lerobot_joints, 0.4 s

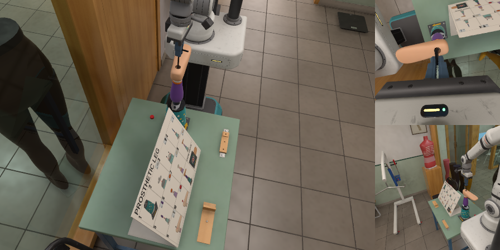R joints 3 -6 131 -1 55 -84, 380 -19 459, -1 -1 -100, 99 -15 -1, 4. Torso joints 596. Base. Camera 1109 108 1105, -56 -5 -82, -19 98 6
{"j1.pos": 3.1, "j2.pos": -5.5, "j3.pos": 131.2, "j4.pos": -0.5, "j5.pos": 54.8, "j6.pos": -84.4, "grip.pos": 4, "t1.pos": 595.6, "forward.pos": 0.0, "left.pos": 0.0, "turn_left.pos": 0.0}

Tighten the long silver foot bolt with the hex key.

{"j1.pos": 3.2, "j2.pos": -5.8, "j3.pos": 131.4, "j4.pos": -0.5, "j5.pos": 54.5, "j6.pos": -133.7, "grip.pos": 0, "t1.pos": 595.6, "forward.pos": 0.0, "left.pos": 0.0, "turn_left.pos": 0.0}
